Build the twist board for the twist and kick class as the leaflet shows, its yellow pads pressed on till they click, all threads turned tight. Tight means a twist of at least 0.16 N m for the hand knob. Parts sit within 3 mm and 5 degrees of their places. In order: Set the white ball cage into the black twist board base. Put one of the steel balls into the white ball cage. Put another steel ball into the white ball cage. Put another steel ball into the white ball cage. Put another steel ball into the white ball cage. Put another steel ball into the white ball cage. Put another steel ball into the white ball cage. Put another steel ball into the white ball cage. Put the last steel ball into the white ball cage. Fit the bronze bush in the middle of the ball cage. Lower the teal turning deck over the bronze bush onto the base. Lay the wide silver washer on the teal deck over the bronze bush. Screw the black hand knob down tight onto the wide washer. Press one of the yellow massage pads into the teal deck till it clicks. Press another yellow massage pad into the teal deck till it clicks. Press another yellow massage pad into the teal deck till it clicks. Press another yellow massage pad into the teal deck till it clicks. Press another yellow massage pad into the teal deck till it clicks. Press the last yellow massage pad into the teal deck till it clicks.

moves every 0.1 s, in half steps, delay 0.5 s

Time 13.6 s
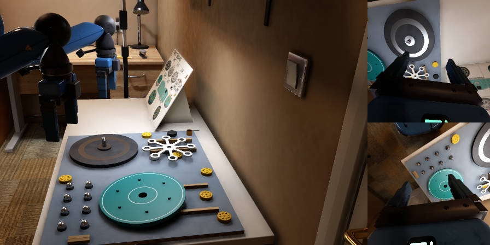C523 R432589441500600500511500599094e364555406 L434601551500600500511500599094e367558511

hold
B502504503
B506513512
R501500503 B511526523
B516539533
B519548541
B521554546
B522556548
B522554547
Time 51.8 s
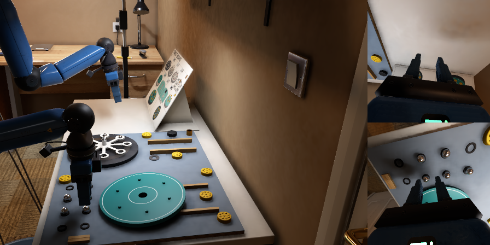C523 R440640444500600501480499598034e362594444 L432628610520598504481500598040e359592561

R500510500
R500516500
R500520500
R502518501498498499500
R500510500
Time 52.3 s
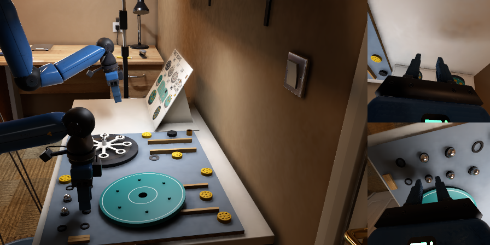C523 R441642443500600501480499598034e362594444 L432628610520598504481500598040e359592561

R500502500
R500500500
hold
R500500500500500500466
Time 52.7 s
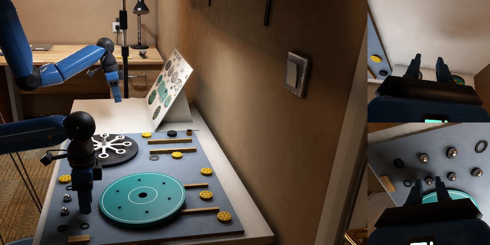C523 R441645443500600501480499598034e361594444 L432628610520598504481500598040e359592561

hold
hold
hold
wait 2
R500496500
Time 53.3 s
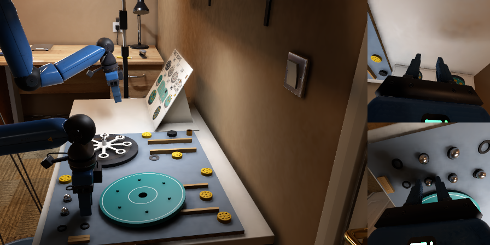C523 R441647443500600500479500598034e361594444 L432628610520598504481500598040e359592561

R501486503
R500472507
R503462527
R507458551
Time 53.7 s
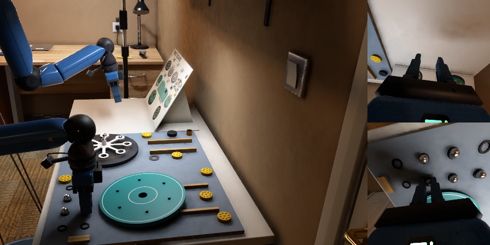C523 R441647443500600500479500598015e361594444 L432628610520598504481500598040e359592561

R512466574
R512478593
R512488602
R514492603
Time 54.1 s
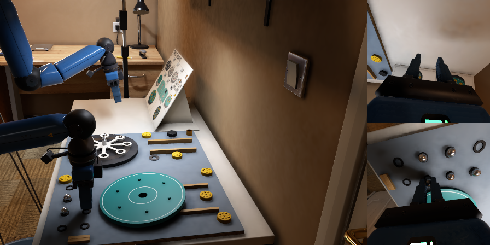C523 R441643444500600500479500598015e362594444 L432628610520598504481500598040e359592561

R515492604
R515490604
R515490604
R515492604502502501500
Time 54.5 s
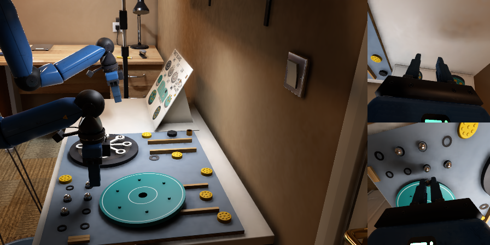C523 R443636459500600499479501598015e367594444 L432628610520598504481500598040e359592561

R515492604
R514492606
R515496604
R514500603
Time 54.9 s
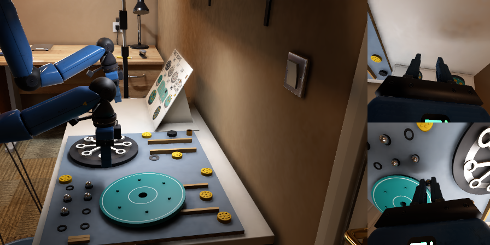C523 R447634485500600499479501598015e376594449 L432628610519598504481499598040e359592561

R514508599503500499500
R513516589
R509526563
R505530538
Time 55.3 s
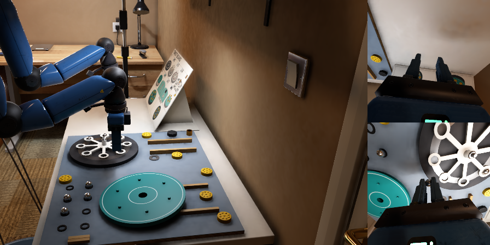C523 R450632508500600499480501598015e387590459 L432628610519598504481499598040e359592561

R503528518
R501522505
R500512500
hold
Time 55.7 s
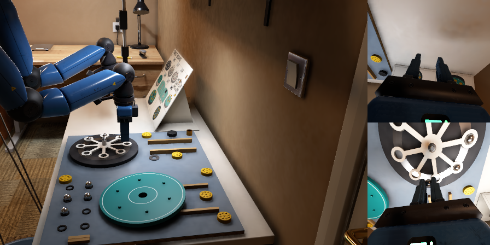C523 R453635529500600500480500598015e395584472 L432628610519598504481500598040e359592561

hold
R498500499500500500519
hold
hold
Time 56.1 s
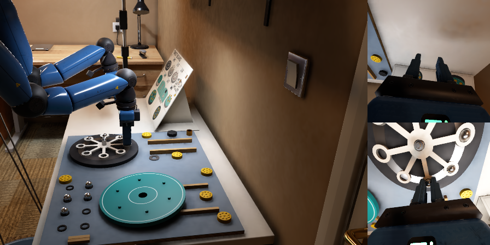C523 R454641532500600500480500598015e397582476 L432628610520598504481500598040e359592561

hold
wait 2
R501498498
R500488493
R494478483
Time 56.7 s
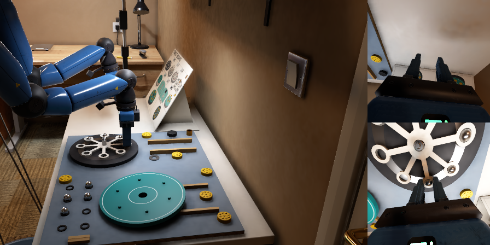C523 R453641532500600500480500598032e397583476 L432628610520598504481500598040e359592561

R486478457
R481482431
R475490409
R470498397
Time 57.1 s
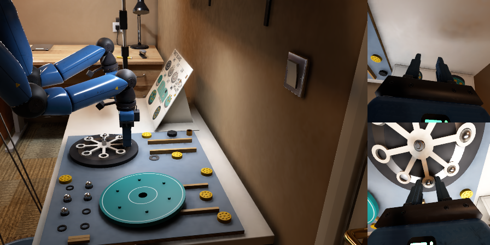C523 R454641532500600500480500598034e397583476 L432628610520598504481500598040e359592561

R471502392
R471502392
R470502394
R470504394
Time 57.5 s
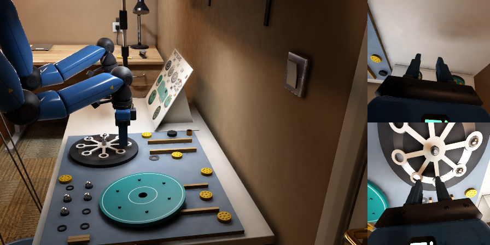C523 R451636523500600501480499598034e392587469 L432628610519598504481500598040e359592561

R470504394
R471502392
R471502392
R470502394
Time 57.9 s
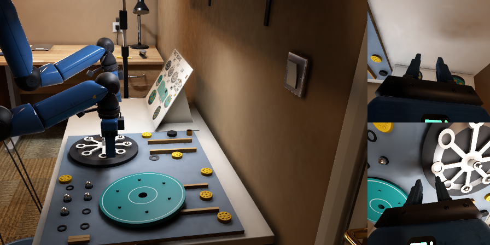C523 R445636500500600501480499598034e380592454 L432628610520598504481500598040e359592561

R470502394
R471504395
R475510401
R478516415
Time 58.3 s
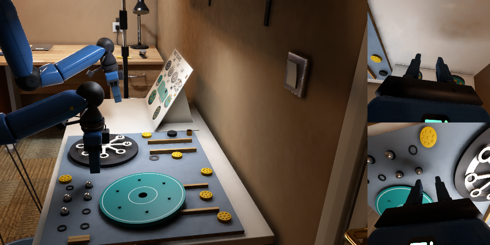C523 R439637479500600501480499598034e366594444 L432628610520598504481500598040e359592561

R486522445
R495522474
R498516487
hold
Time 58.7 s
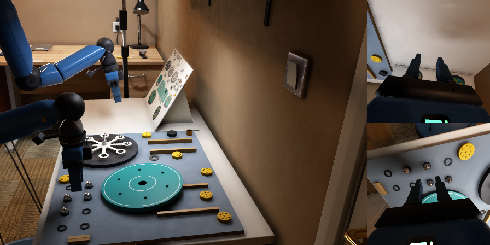C523 R431637453500600501480499598034e353593442 L432628610520598504481500598040e359592561

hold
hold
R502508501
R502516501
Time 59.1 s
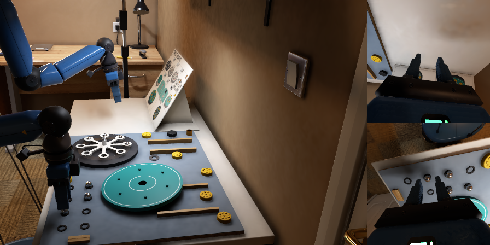C523 R427641440500600501480499598034e348593445 L432628610520598504481500598040e359592561

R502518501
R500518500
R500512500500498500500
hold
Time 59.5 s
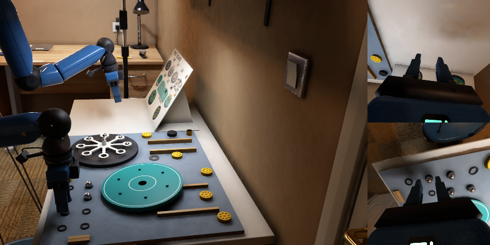C523 R427642440500600500480500598034e348593445 L432628610520598504481500598040e359592561

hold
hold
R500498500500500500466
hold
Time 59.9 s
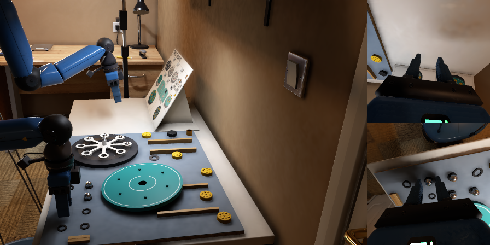C523 R428646440500600500480500598034e348593445 L432628610520598504481500598040e359592561

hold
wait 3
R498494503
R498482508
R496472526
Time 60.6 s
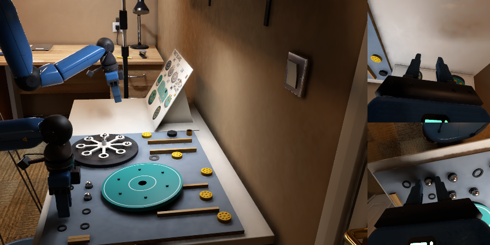C523 R428646440500600500479500598033e348593445 L432628610520598504481500598040e359592561

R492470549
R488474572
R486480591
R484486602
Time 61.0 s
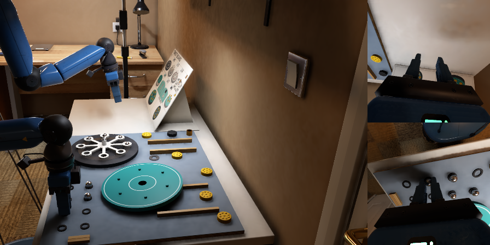C523 R428646440500600500479500598015e348593445 L432628610520598504481500598040e359592561

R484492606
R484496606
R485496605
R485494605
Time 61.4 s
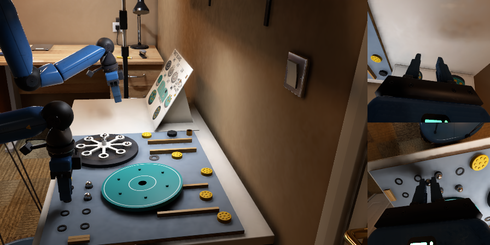C523 R426640450500600500479500598015e347592442 L432628610520598504481500598040e359592561

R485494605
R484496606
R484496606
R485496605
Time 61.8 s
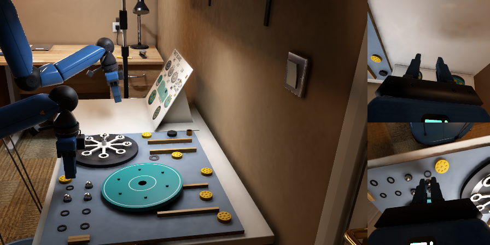C523 R422638473500600499479501598015e352593437 L432628610519598504481500598040e359592561

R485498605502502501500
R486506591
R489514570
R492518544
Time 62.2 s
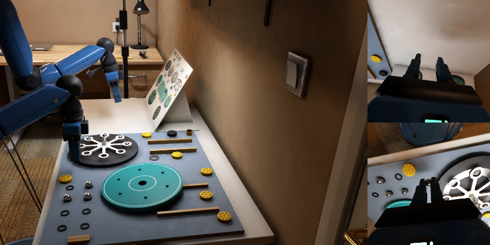C523 R419637496500600500479500598015e363594442 L432628610519598504481499598040e359592561

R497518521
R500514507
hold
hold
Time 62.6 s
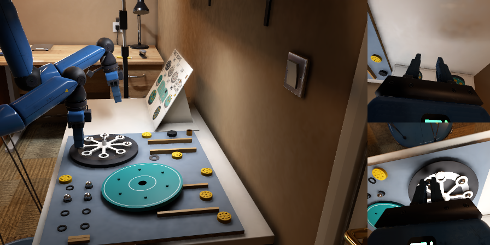C523 R415637518500600500480500598015e372594453 L432628610519598504481500598040e359592561

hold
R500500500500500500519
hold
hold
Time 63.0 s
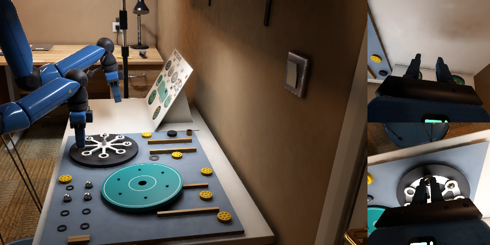C523 R414640525500600500480500598015e373593457 L432628610520598504481500598040e359592561

hold
hold
hold
R500494496
R503482490
